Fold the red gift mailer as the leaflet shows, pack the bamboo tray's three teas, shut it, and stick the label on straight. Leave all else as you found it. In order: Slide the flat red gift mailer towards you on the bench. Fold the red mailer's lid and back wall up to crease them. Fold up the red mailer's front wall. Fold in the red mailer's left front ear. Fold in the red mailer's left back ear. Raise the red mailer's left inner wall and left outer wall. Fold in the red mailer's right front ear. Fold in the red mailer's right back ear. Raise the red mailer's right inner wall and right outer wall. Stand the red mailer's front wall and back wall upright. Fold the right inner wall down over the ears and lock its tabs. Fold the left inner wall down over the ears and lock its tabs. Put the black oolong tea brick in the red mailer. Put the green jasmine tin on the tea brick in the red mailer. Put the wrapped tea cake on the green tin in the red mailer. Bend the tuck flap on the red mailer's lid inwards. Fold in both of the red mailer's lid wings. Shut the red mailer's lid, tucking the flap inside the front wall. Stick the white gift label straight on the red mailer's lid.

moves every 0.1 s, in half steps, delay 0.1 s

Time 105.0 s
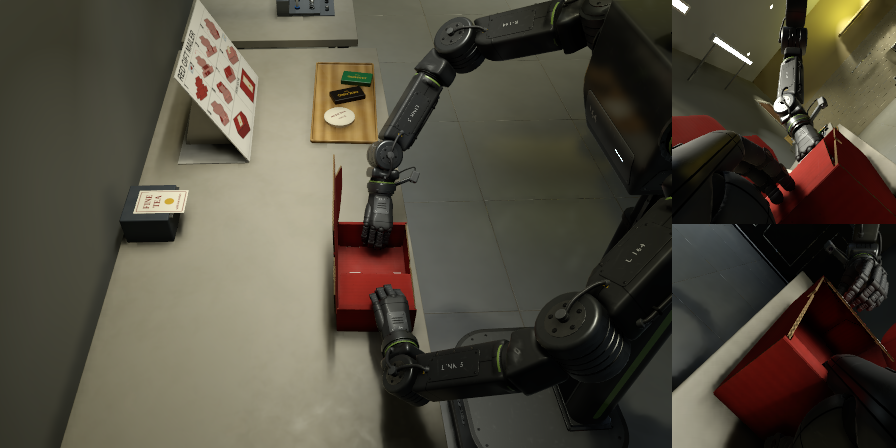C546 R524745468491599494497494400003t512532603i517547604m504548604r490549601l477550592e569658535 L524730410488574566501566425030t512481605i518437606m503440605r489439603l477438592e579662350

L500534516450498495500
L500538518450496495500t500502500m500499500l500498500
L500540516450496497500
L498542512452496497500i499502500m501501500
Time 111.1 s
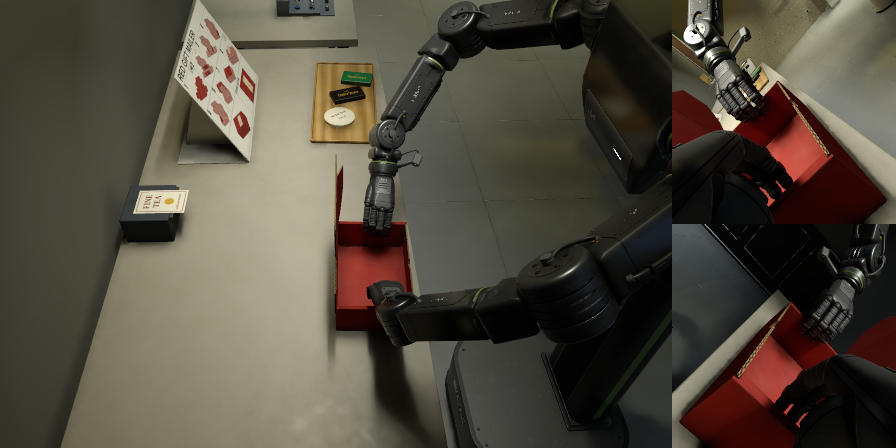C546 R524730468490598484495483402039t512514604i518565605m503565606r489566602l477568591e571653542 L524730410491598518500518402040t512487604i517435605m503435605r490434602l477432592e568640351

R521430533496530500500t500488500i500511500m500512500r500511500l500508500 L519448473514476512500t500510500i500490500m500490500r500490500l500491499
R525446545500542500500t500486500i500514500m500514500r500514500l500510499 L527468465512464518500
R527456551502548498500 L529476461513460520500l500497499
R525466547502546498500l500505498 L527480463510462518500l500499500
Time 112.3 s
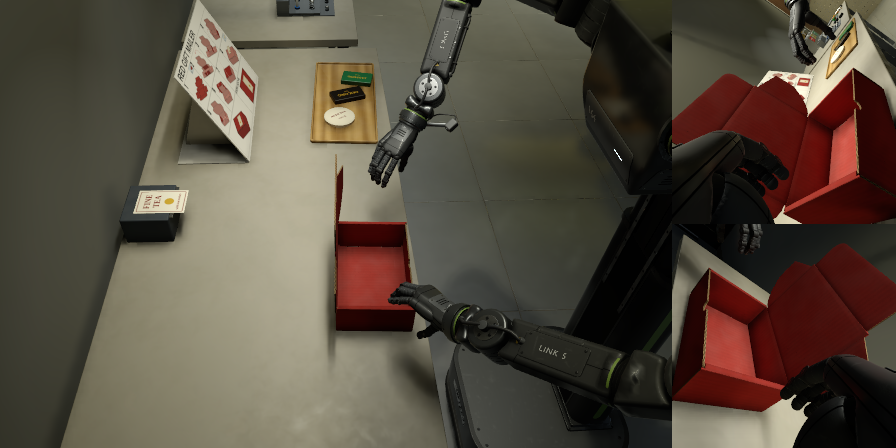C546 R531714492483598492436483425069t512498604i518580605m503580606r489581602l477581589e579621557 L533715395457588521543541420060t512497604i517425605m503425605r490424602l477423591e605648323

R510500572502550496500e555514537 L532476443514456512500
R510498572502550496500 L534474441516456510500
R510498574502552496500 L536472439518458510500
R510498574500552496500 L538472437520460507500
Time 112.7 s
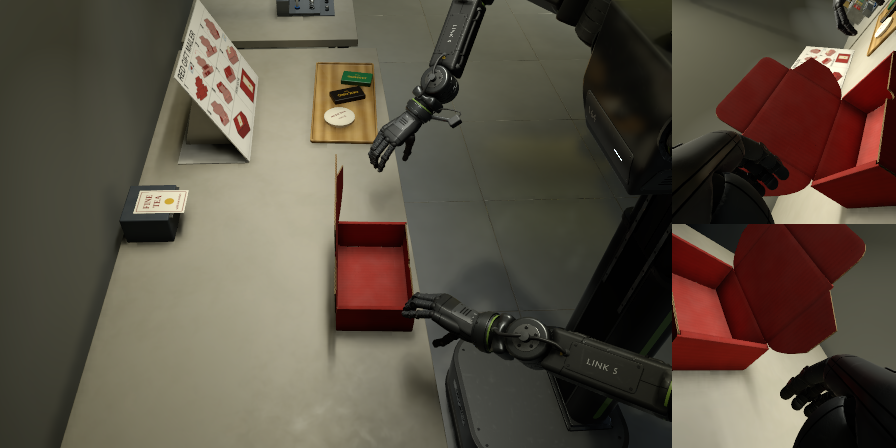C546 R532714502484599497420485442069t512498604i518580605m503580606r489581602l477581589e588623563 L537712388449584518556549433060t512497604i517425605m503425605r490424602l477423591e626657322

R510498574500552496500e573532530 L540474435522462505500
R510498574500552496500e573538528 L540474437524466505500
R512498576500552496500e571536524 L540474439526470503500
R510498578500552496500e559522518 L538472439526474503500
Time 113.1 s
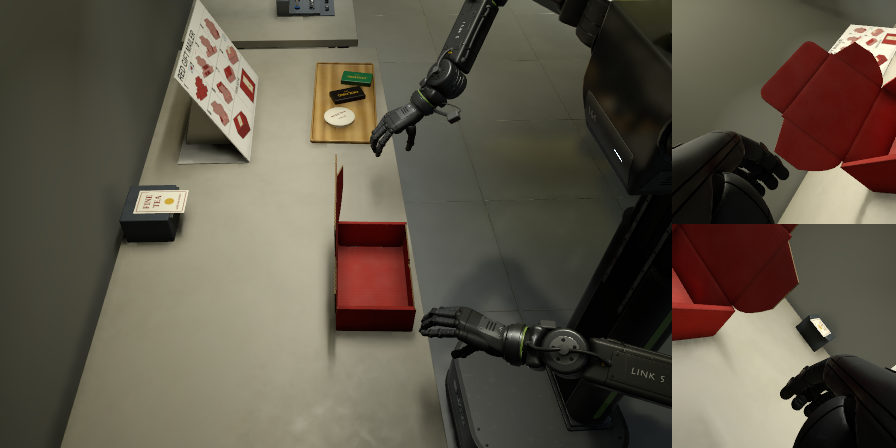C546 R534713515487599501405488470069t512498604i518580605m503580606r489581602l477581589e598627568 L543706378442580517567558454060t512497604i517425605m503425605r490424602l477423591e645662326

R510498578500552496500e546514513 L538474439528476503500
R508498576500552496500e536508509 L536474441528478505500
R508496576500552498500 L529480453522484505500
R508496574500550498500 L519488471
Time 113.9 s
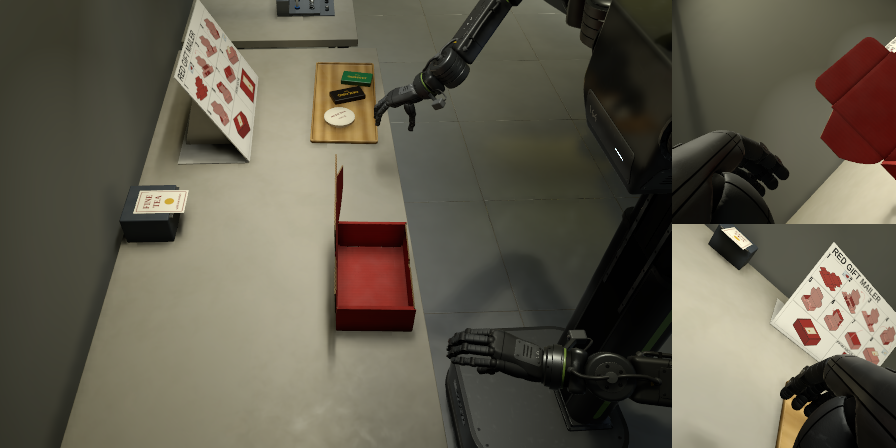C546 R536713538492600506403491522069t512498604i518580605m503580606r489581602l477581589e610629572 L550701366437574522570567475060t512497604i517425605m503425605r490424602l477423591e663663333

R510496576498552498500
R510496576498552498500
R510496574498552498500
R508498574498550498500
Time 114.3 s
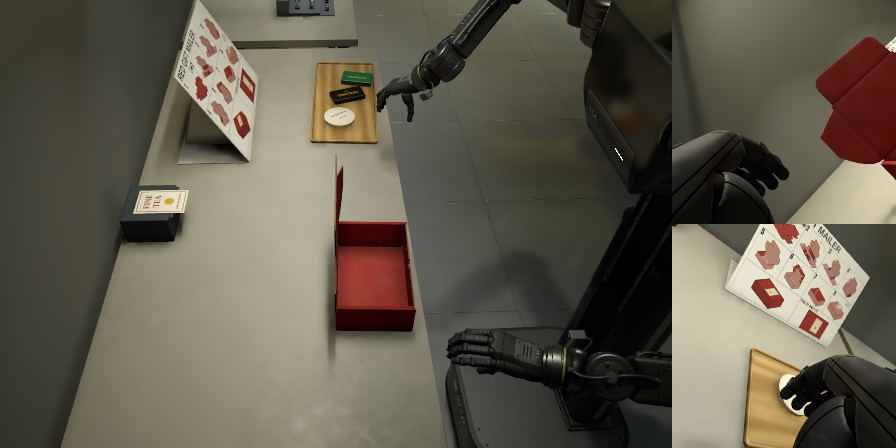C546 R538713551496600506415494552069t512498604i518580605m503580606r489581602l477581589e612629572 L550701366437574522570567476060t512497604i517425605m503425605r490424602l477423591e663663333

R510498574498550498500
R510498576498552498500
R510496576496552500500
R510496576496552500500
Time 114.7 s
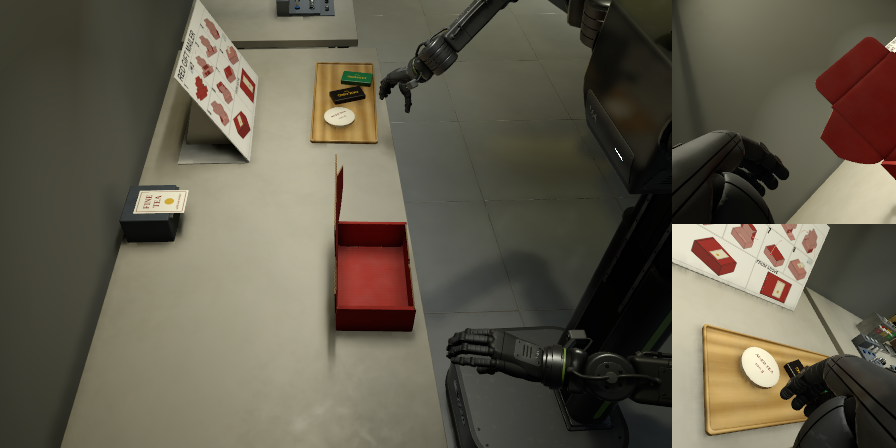C546 R539712562498600505430495571069t512498604i518580605m503580606r489581602l477581589e613629572 L550701366437574522570567476060t512497604i517425605m503425605r490424602l477423591e663663333

R510496576496552500500
R510496574496552500500
R510496574498552500500
R510498572498550500500
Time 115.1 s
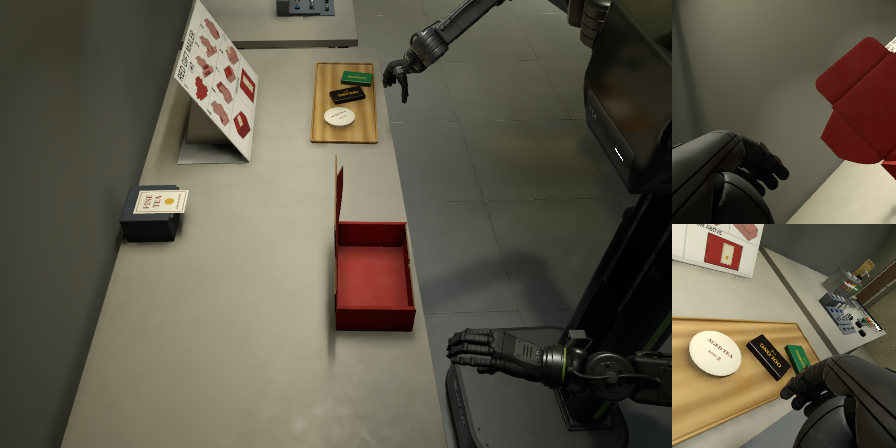C546 R540712575499600502456498590069t512498604i518580605m503580606r489581602l477581589e613628572 L550701366437574522570567476060t512497604i517425605m503425605r490424602l477423591e663663333

R508498556498538500500
hold
hold
hold
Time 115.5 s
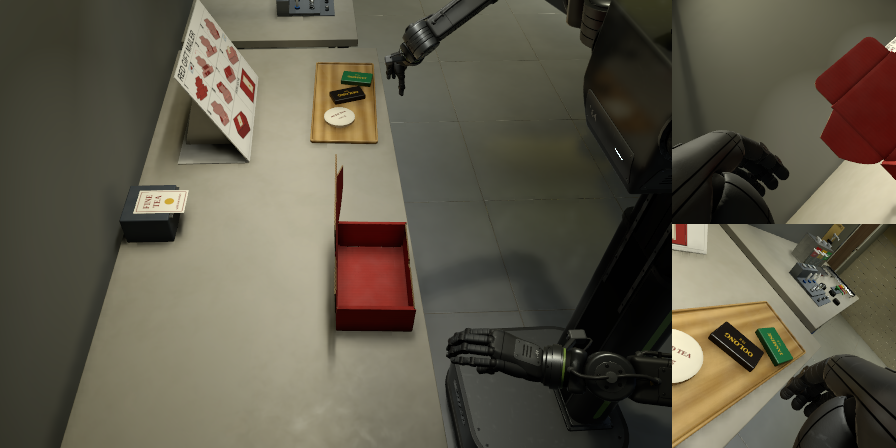C546 R541712583500600501474499597069t512498604i518580605m503580606r489581602l477581589e611629572 L550701366437574522570567476060t512497604i517425605m503425605r490424602l477423591e663663333

hold
R502498500
hold
hold
R504496502 L504500498
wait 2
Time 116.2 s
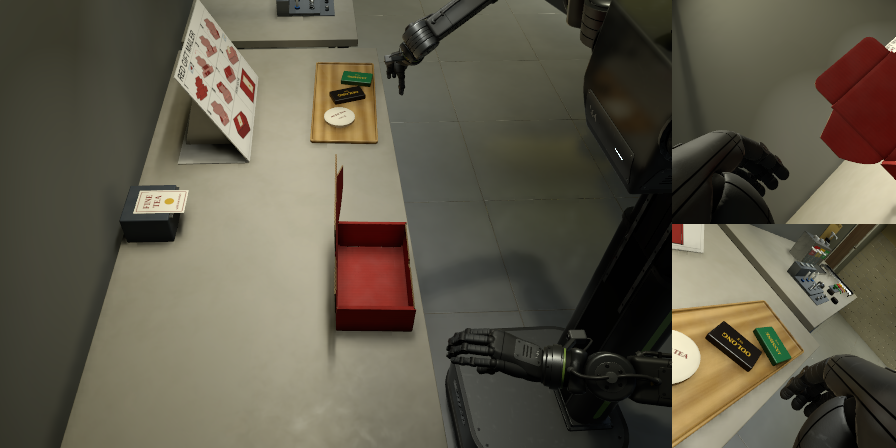C546 R541712584500600501475499597069t512498604i518580605m503580606r489581602l477581589e611629572 L550701366437574522570567476060t512497604i517425605m503425605r490424602l477423591e663663333

L502498498
hold
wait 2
B501498500
B503491502
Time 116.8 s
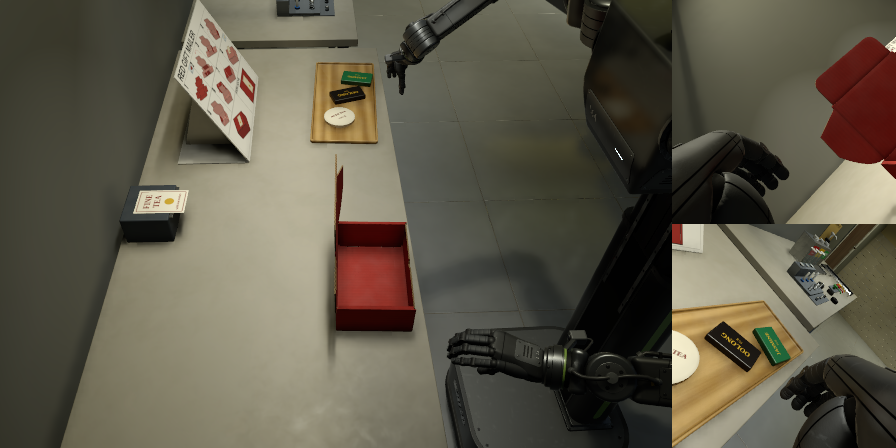C546 R541712584500600501475499597069t512498604i518580605m503580606r489581602l477581589e612628572 L550701366437574522570567476060t512497604i517425605m503425605r490424602l477423591e663662333

L502500500 B507478506
B512465510
B516454513
B519446515
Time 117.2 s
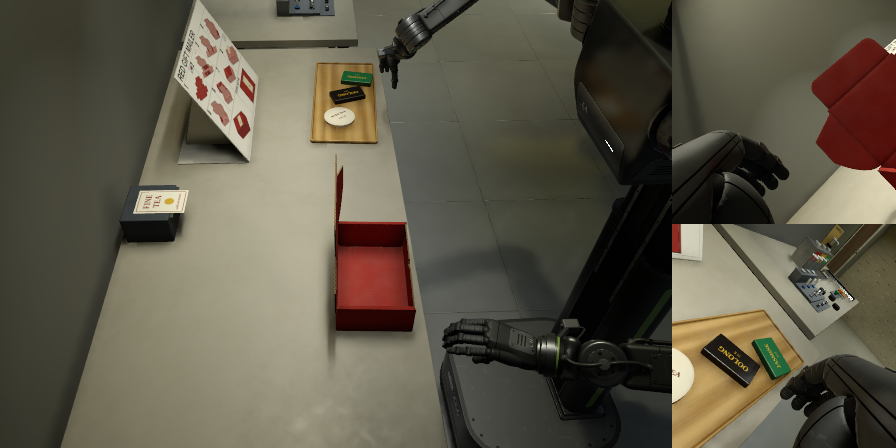C546 R537710589499600502473498596069t512498604i518580605m503580606r489581602l477581589e606628579 L549701371436574521570567477060t512497604i517425605m503425605r490424602l477423591e662662341

B520443516
B519444516
B517449515
B515456513
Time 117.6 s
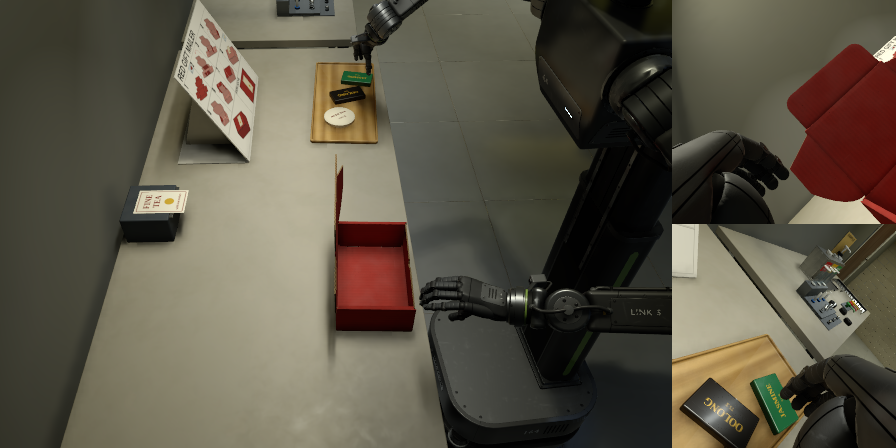C546 R520712608500600501469499595069t512498604i518580605m503580606r489581602l477581589e591628600 L542701391436574518572567480060t512497604i517425605m503425605r490424602l477423591e657662365

B512467509
B507481505
hold
hold
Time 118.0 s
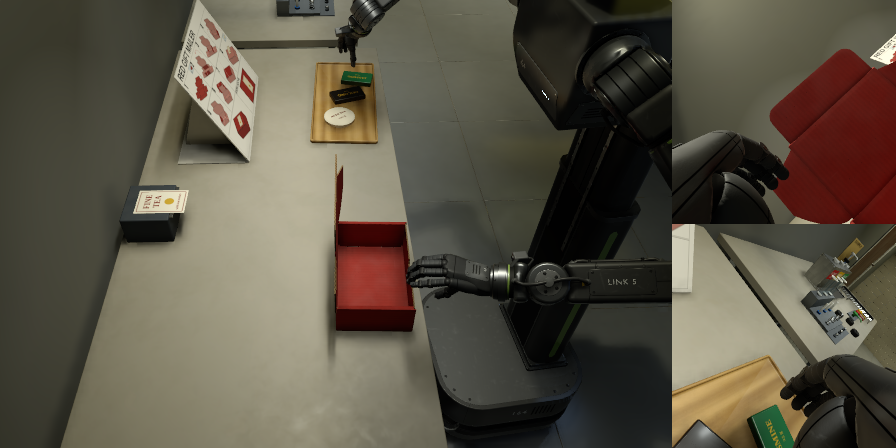C546 R509712620500600500466500594069t512498604i518580605m503580606r489581602l477581589e581628613 L538701403435575516572567482060t512497604i517425605m503425605r490424602l477423591e654662380

hold
hold
hold
hold
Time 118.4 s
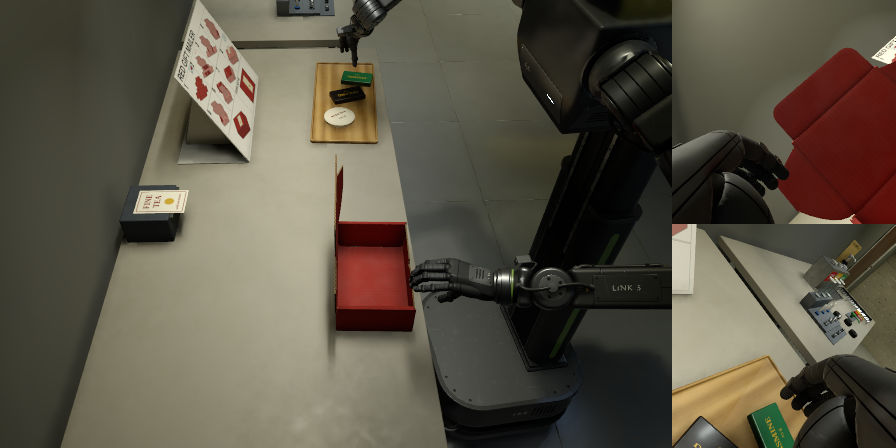C546 R510711618500600501466499594069t512498604i518580605m503580606r489581602l477581589e581628613 L539701401435574516572567482060t512497604i517425605m503425605r490424602l477423591e654662380

hold
hold
hold
R500536500t500501500i500499500m501499500r500499500l500499500
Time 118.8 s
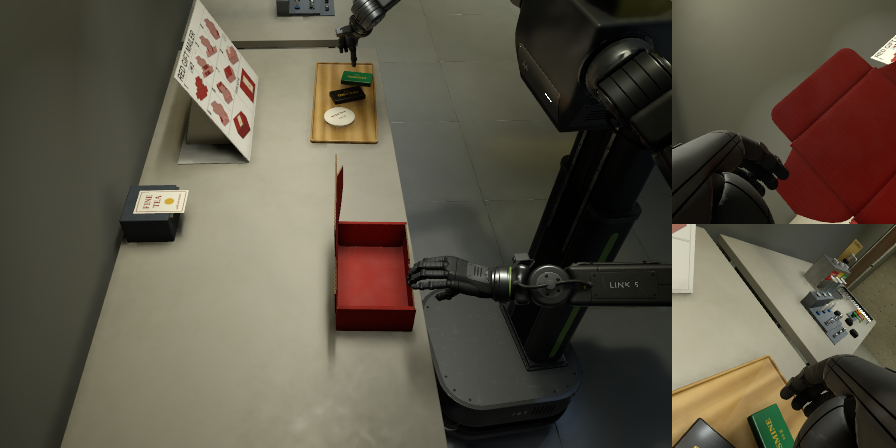C546 R510712618500600501466499594069t512498604i518580605m503580606r489581602l477581589e581628613 L539701402435574516572567482060t512497604i517425605m503425605r490424602l477423591e653662380

R498578504l500499500
R496610508l500501500
R494620508498502500500
R496614506
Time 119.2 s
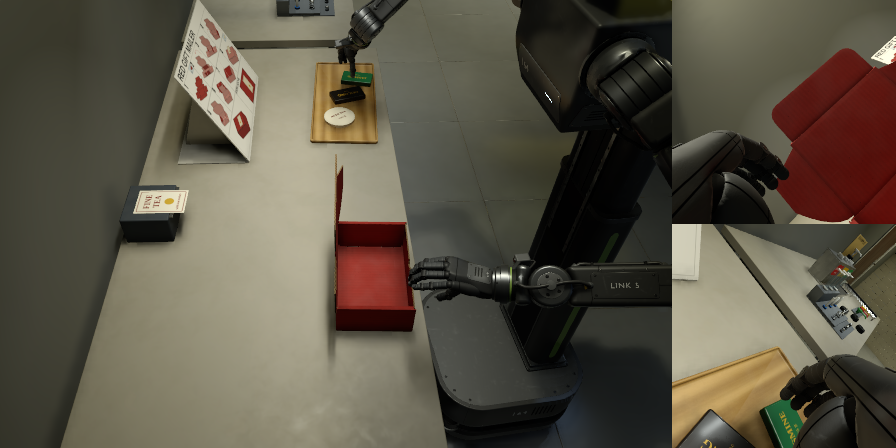C546 R509721619500600501466499594068t512499604i518579605m504579606r489580602l477578591e576631611 L539701402435574516572567482060t512497604i517425605m503425605r490424602l477423591e653662380

R498602504
R500586500
R502572500
R502548498e473526479
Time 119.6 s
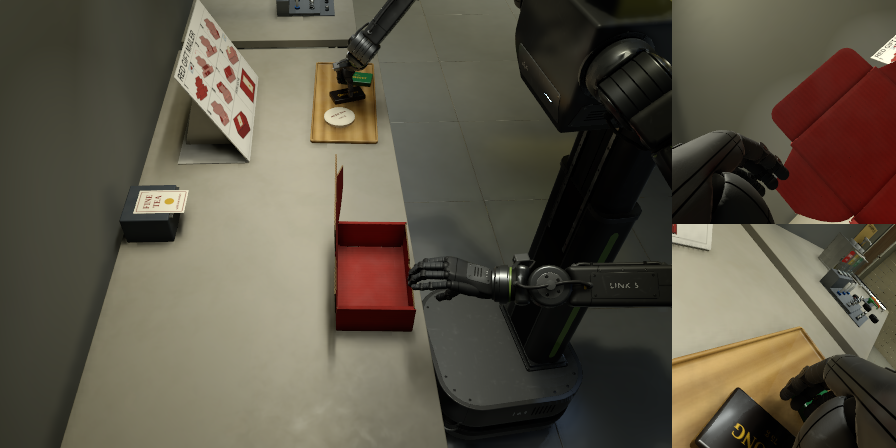C546 R508738620500600500467500594067t512499604i518579605m504579606r489580602l477581589e567639606 L538701402435574516572567482060t512497604i517425605m503425605r490424602l477423591e653662380

R502526500
hold
Rt500504500i500497500m500498500r500498500l500499500
Rt500506500i500495500m500495500r500496500l500497501
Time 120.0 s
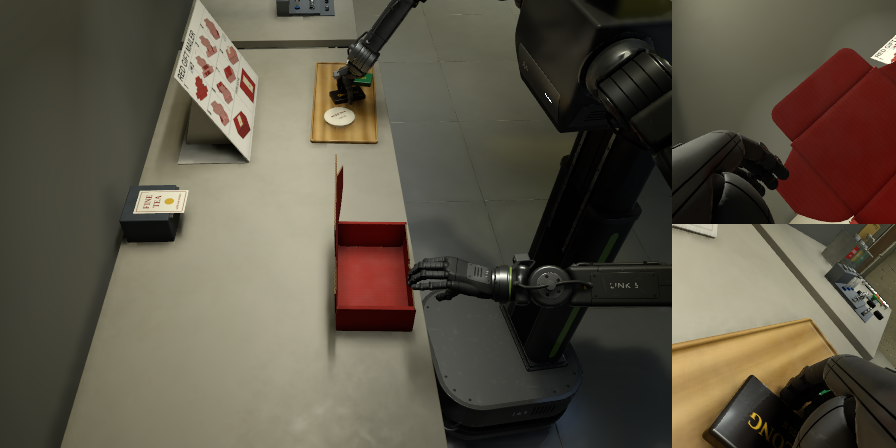C546 R508744620500600500467500594067t512499604i518579605m504579606r489580602l477581589e564642603 L539701402435574516572567482060t512497604i517425605m503425605r490424602l477423591e654662380

Rt500506500i500495500r500496500l500498501
Rt500506500i500495500m500495500r500496500l500494502
Rt500506500i500495500m500495500r500496500l500490502
Rt500505500i500495500m500495500r500495500l500492501
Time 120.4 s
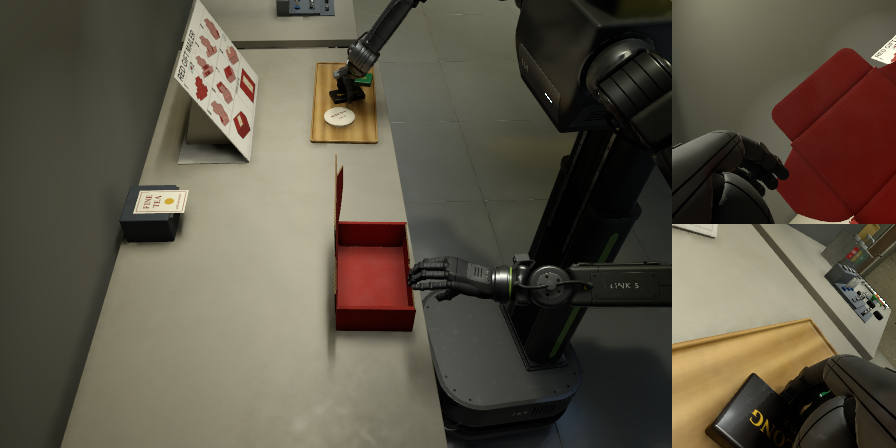C546 R509744620500600500467500594056t512505604i518574605m504575605r489575602l477578591e564642603 L539701402435574516572567482060t512497604i517425605m503425605r490424602l477423591e653662380

Rt500500501i499500500m499495500r500495500l500495500
Rm499495500r500495500l500496500
Rt500504500i500498500m500500499l500499500
Rt500511499i500495500r500500499
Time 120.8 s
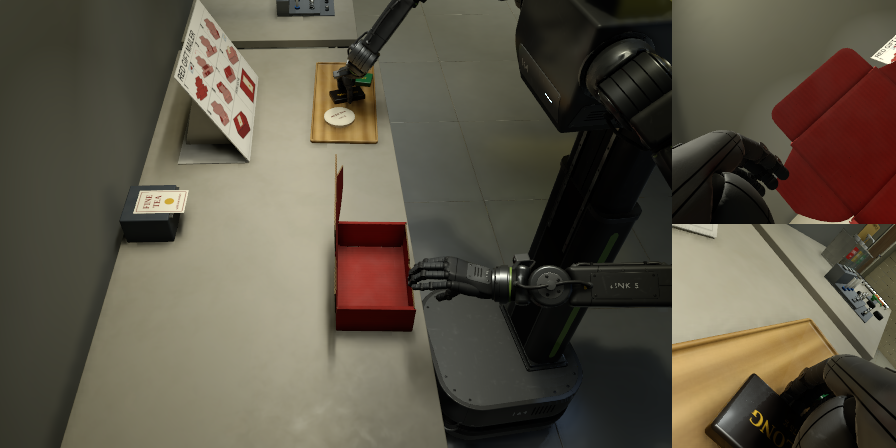C546 R508744620500600500467500594054t512505605i517572605m503571606r489570602l477567592e564642603 L539701402435574516572567482060t512497604i517425605m503425605r490424602l477423591e653662380

Rt501516499i500493500m500499500r500500499
Rt500514499r500499500
Rm500496500
Ri500492500
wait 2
R502488500
R502470500500498500500
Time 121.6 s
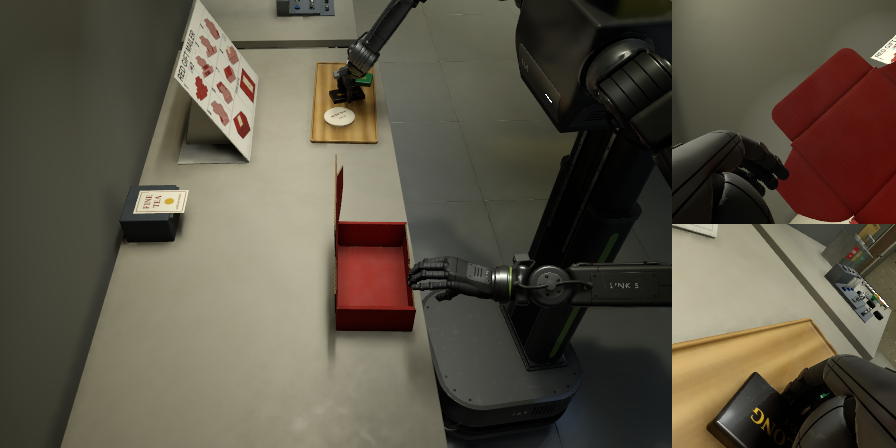C546 R508744620500600500467500594051t513508605i517572606m503572605r489571602l477568592e564642603 L539701402435574516572567482060t512497604i517425605m503425605r490424602l477423591e653662380

R502436498500484500500
R504406492500468500500
R509392470500454500500
R512398444500448500500
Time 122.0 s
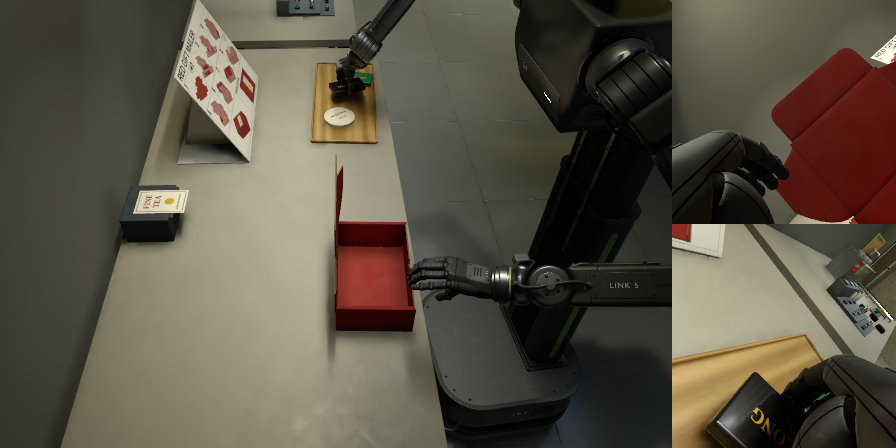C546 R509735619500600500458500591051t513508605i517572606m503572605r489571602l477568592e568637607 L538701402435574516572567482060t512497604i517425605m503425605r490424602l477423591e654662380

R516422414500446500500
R519448391500446500500t499512499
R521468375500446500500
R523482369498448500500
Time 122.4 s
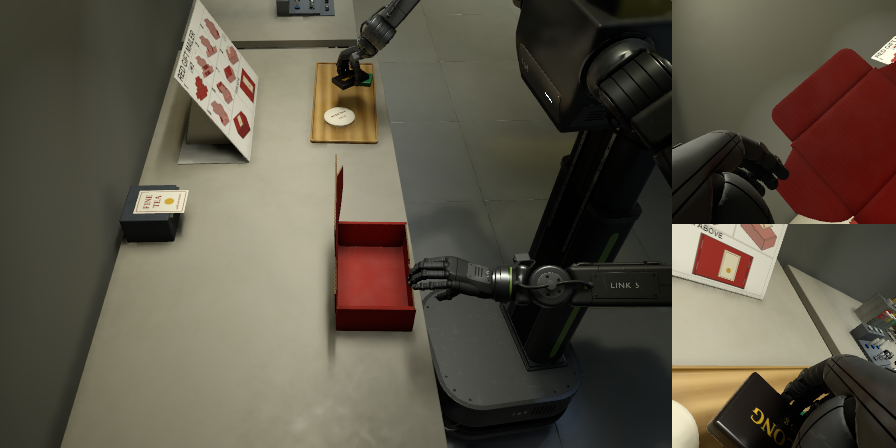C546 R511724609500600501436500577051t513508605i517571606m503572605r489571602l477568592e579631612 L539701402435574516572567482060t512497604i517425605m503425605r490424602l477423591e653663380

R524488365498446500500
R524490365498446500500
R524490365498446500500
R524492365498446500500e474508491
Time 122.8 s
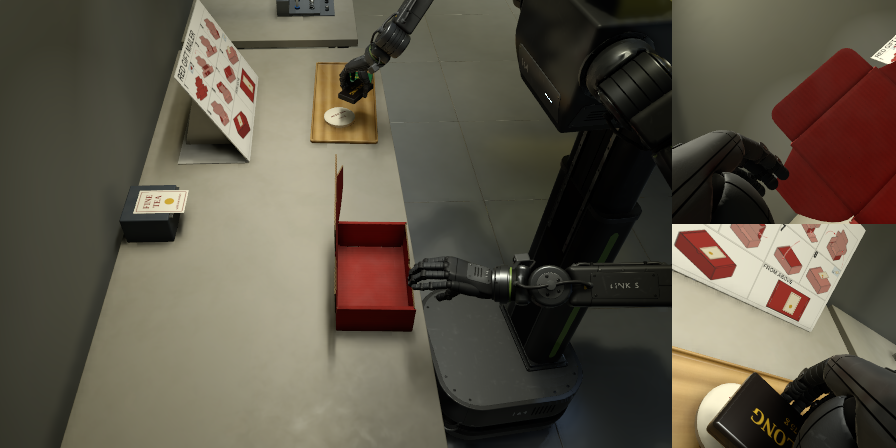C546 R514721586500600501415500553051t512508605i517571606m503572605r489571602l477568592e580631612 L539701402435574516572567482060t512497604i517425605m503425605r490424602l477423591e653662380

R524492367498446500500e466508487
R524490367500446500500
R524490367500446500500
R524490367500446500500
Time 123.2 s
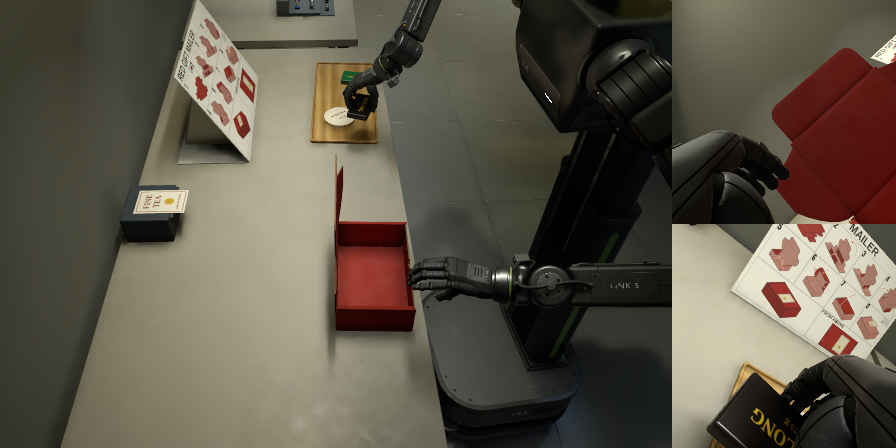C546 R518720565500600501403500526051t512508605i517571606m503572605r489571602l477568592e576632611 L539701402435574516572567482060t512497604i517425605m503425605r490424602l477423591e653663380

R524492367498446500500
R524490367498446500500
R524490367498448500500e433518460
R525490369500448500500e427516452
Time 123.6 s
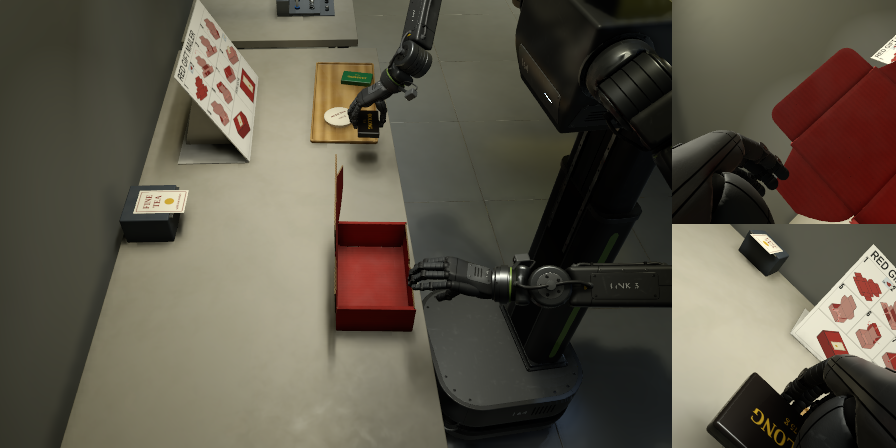C546 R521718544500600501400500497051t512508605i517571606m503572605r489571602l477568592e567635607 L539701402435574516572567482060t512497604i517425605m503425605r490424602l477423591e653663380

R525490369500446500500
R525490369500446500500
R526490367498446498500
R527490369498446498500e424512424
